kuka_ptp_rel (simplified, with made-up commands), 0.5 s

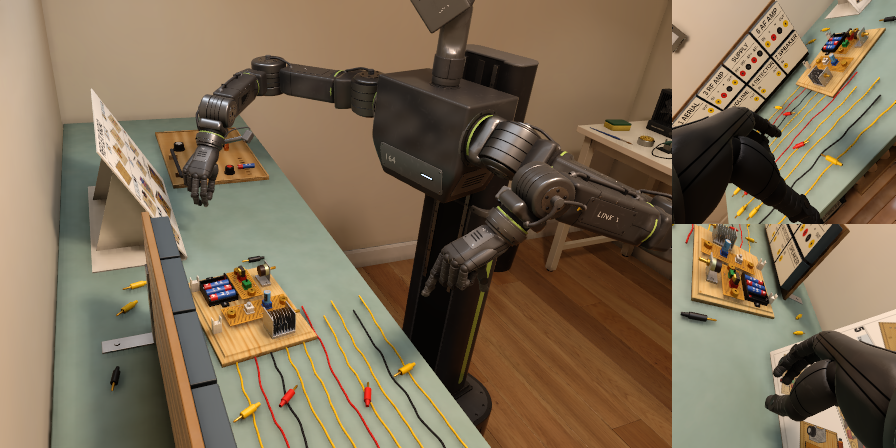R joints 83 73 -87 114 84 -50 4, 498 -262 98, 0 0 -100, 80 60 0, 20, tips 12 23 105, 20 56 105, 5 56 105, -8 34 55, -18 33 50. L joints 127 105 -110 130 92 -71 2, 379 360 182, 0 0 -100, -91 42 0, 60, tips 13 11 103, 13 -88 104, 5 -36 62, -9 -33 56, -18 -33 51. Torso joints 645. Base. Camera 1000 785 679, -57 -67 -48, -78 62 8

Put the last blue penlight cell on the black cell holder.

R: PTP_REL {A1 -3.67, A2 19.43, A3 -0.44, A4 14.89, A5 -22.89, A6 -6.88, A7 40.66}
R: GRIP(19.9)
L: PTP_REL {A1 -0.04, A2 -0.18, A3 -0.10, A4 -0.13, A5 -0.03, A6 0.11, A7 0.04}
L: GRIP(60.3)
